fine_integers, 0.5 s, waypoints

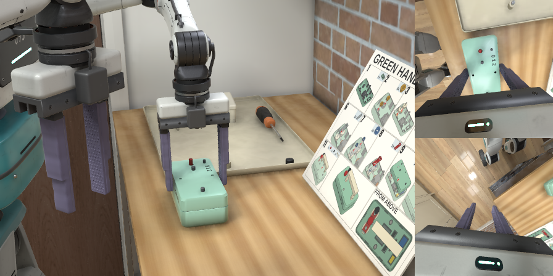R 323 -330 236, 0 0 -100, 52 85 0, 49. L 420 98 53, 0 0 -100, 97 25 0, 93. Base. Camera 529 -1031 574, -7 93 -36, 100 6 -3
32278,-33040,23643,-8529,-30229,22,4891,42048,9776,5324,19248,24796,7,9307,0,0,0

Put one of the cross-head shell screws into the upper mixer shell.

32279,-33038,23646,-8528,-30229,23,4892,42486,11042,9145,19243,24797,1,9306,0,0,3
